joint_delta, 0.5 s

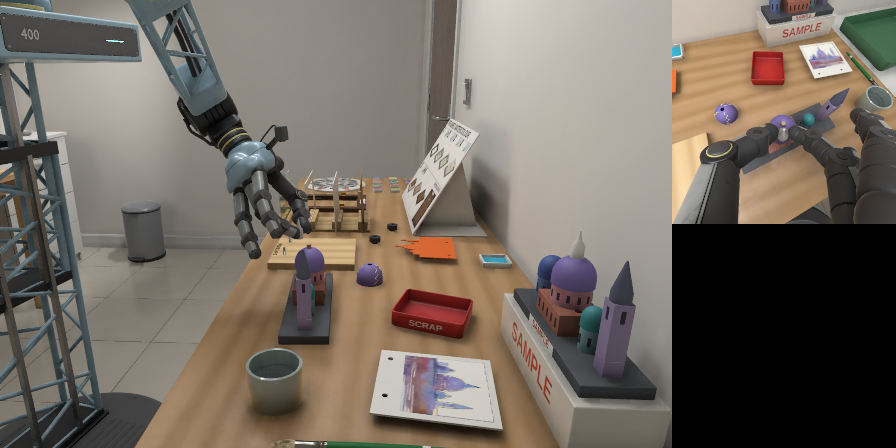R joints 37 84 43 134 21 -82 43, 608 25 148, 67 -19 -72, -23 -97 4, 11, tips 0 -19 176, 30 95 176, 0 15 178, -30 96 176. Torso joints 778. Base. Camera 912 -757 410, -27 92 -30, 96 28 -1

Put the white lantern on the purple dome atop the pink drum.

R503492503479506527490489t500505499i500501500m500492497r500500500
